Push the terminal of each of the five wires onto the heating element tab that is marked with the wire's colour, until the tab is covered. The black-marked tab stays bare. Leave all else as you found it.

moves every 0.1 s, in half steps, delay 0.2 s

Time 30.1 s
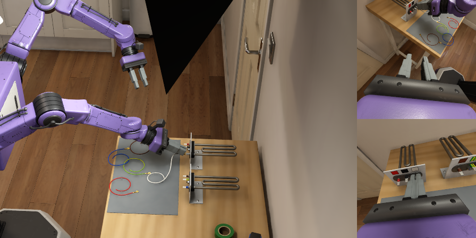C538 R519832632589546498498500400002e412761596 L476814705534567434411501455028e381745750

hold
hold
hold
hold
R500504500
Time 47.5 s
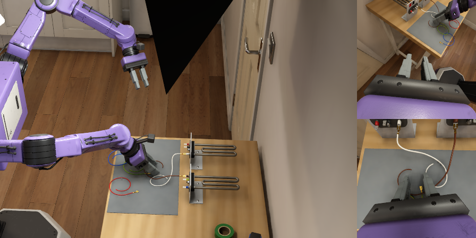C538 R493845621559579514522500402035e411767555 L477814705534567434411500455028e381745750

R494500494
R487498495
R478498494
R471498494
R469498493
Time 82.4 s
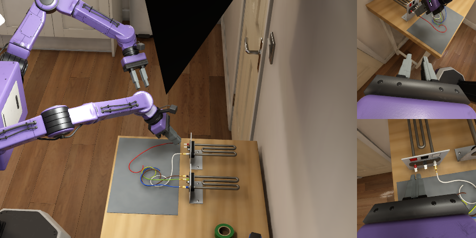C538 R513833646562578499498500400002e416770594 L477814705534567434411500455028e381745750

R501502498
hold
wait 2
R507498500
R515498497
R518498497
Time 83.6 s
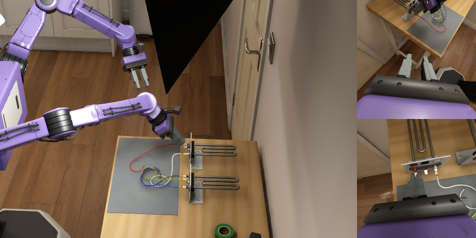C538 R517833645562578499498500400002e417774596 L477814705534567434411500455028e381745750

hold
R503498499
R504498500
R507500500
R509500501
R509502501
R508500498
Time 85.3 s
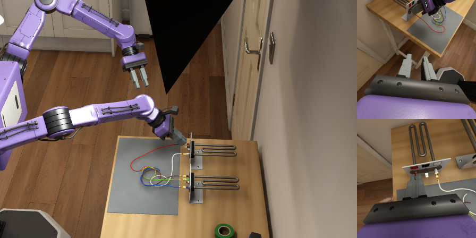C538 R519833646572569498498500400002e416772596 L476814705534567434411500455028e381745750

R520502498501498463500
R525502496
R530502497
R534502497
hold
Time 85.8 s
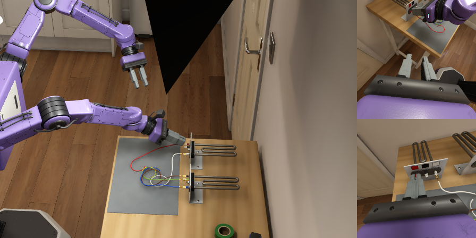C538 R518833646589546498498500400002e414767600 L476814705534567434411501455028e381745750

R534500497
R534498497
hold
R530498497
R506506501500500500500
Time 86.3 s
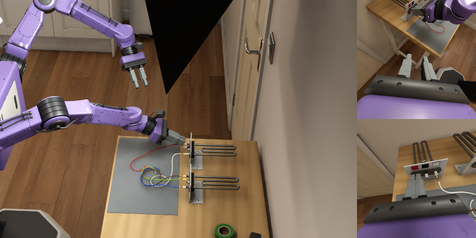C538 R519832646589546498498500400002e414768600 L476813705534567434411501455028e381745750

hold
hold
hold
hold
R501504498
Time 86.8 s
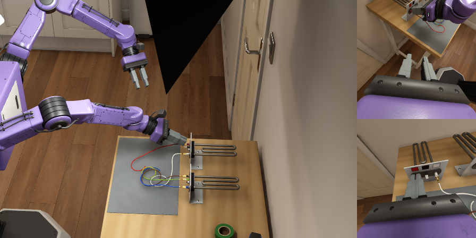C538 R519832645588547498498500400002e414767600 L477814705534567434411500455028e381745750

R497502498
R495502497
hold
hold
hold
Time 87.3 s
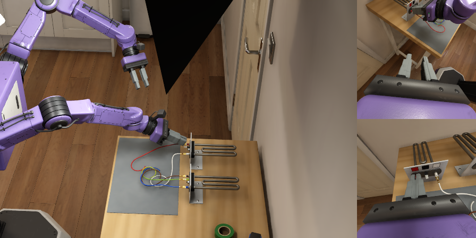C538 R519832645589546498498500400002e414766599 L477814705534567434411500455028e381745750

R498502499501500503511
R499500497500500504500
R495488497500500512500
R489470498500500521505
R475450499500500532500
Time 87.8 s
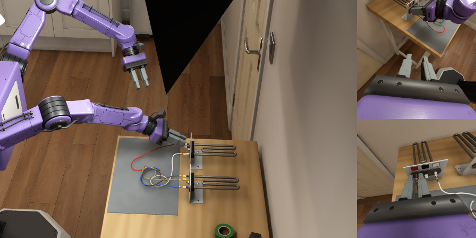C538 R519833645588547499498500400013e414766599 L477814705534567434411500455028e381745750

R460434502500498539513
R438422503501496542500
R421416505501492542514
R409414505501490542500
R406414505500490539510
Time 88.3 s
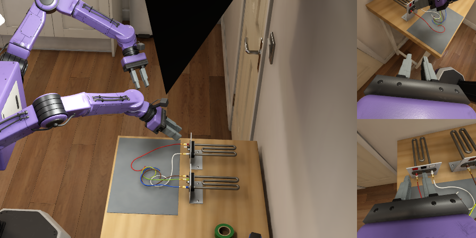C538 R512822645576565499499500400044e412760594 L477814705534567434411500455028e381745750

R412422504499490534500
R422432503500492528505
R439446501500494523500
R453460500499496518500
R471476502
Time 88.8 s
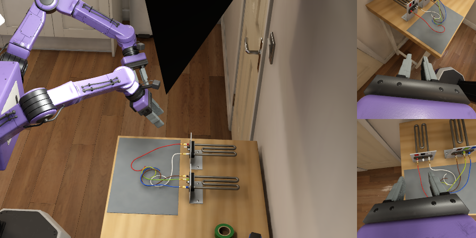C538 R495806646559581503506500400060e406748585 L477814705534567434411500455028e381745750

hold
R496496500501500503500
R498500499
hold
hold
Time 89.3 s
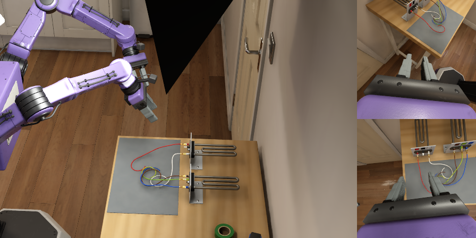C538 R490802646553585504507500400060e404746583 L477814705534567434411500455028e381745750

hold
hold
hold
hold
hold
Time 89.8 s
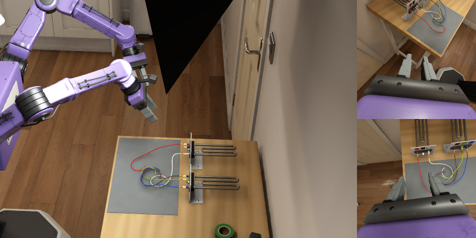C538 R490802646553585504507500400060e404746583 L477814705534567434411500455028e381745750

hold
hold
hold
hold
hold
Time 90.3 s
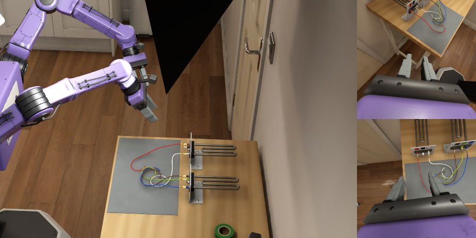C538 R490802646553585504507500400060e404746583 L477814705534567434411500455028e381745750

done
